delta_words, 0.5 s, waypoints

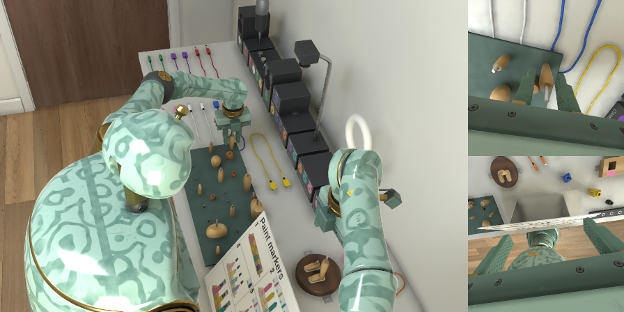R 224 867 597, 0 100 0, 34 0 -94, 110. L 39 1269 1286, 1 100 0, 97 -1 26, 31. Base. Camera 1322, 3 72 69, 100 -4 0

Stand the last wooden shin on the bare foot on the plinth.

R right 0 L left 1 down 1 tipaway 0 close 31 B500500500
